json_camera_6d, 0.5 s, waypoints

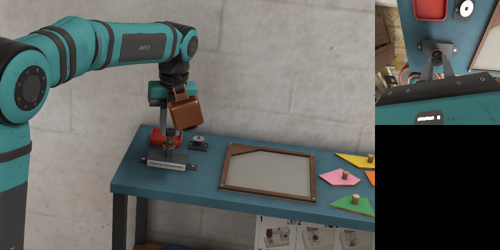R -42 12 1508, -7 89 45, 99 -1 17, 23. Camera 787, 7 -89 -45
{"arm": {"position": [-0.042, 0.012, 1.508], "rotation": [-0.156, -0.457, 0.876, 0.985, -0.010, 0.170], "gripper": 0.023}}

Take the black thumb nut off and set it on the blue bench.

{"arm": {"position": [-0.043, 0.011, 1.508], "rotation": [-0.983, -0.142, 0.117, 0.168, -0.433, 0.886], "gripper": 0.000}}
